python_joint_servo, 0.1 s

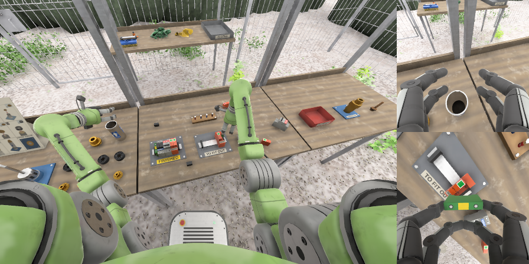R joints -5 -4 83 36 63 -151 91, 534 -160 136, 0 0 -100, 92 -40 0, 56, tips 18 -35 146, 18 38 146, -18 5 138, -18 -4 138. L joints 43 -13 75 56 66 -92 74, 587 467 213, 82 -6 -57, -8 -100 -1, 54, tips 18 35 147, 18 -35 146, -18 -35 146, -18 35 147. Torso joints 716. Base. Head 0 54. Camera 106 1 713, 58 0 -81, 0 -100 0
right.servo_j([-0.084, -0.075, 1.443, 0.626, 1.093, -2.639, 1.593])
right.gripper.move(0.056)
right.move_thumb(0.018, -0.035, 0.146)
right.move_index(0.018, 0.038, 0.146)
right.move_middle(-0.018, 0.005, 0.138)
right.move_ring(-0.018, -0.004, 0.138)
left.servo_j([0.759, -0.231, 1.300, 0.983, 1.152, -1.608, 1.296])
left.gripper.move(0.054)
left.move_thumb(0.018, 0.035, 0.147)
left.move_index(0.018, -0.035, 0.146)
left.move_middle(-0.018, -0.035, 0.146)
left.move_ring(-0.018, 0.035, 0.147)
torso.move(0.716)
base.move(0.000, 0.000, 0.000)
head.move(-0.001, 0.950)

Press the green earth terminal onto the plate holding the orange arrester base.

right.servo_j([-0.194, -0.079, 1.429, 0.636, 1.085, -2.619, 1.363])
right.gripper.move(0.042)
right.move_thumb(0.018, 0.018, 0.118)
right.move_index(0.018, -0.031, 0.101)
right.move_middle(-0.018, -0.028, 0.112)
right.move_ring(-0.018, 0.029, 0.112)
left.servo_j([0.760, -0.233, 1.296, 0.984, 1.152, -1.603, 1.290])
left.move_thumb(0.018, 0.036, 0.147)
left.move_ring(-0.018, 0.036, 0.147)
torso.move(0.719)
